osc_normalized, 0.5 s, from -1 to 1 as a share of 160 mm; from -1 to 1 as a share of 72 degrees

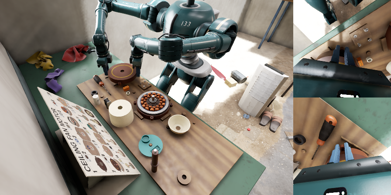R 436 -243 885, 0 0 -100, -71 -70 0, 16. L 297 -103 886, 1 0 -100, 71 71 0, 16. Base. Camera 775 545 1485, -45 -54 -71, -76 65 -1

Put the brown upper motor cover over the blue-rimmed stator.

[0.037, 0.501, 0.195, -0.001, 0.003, 0.007, 0.87, 0.035, 0.500, 0.201, 0.000, 0.000, 0.000, 0.88, 0.000, 0.000, 0.000]
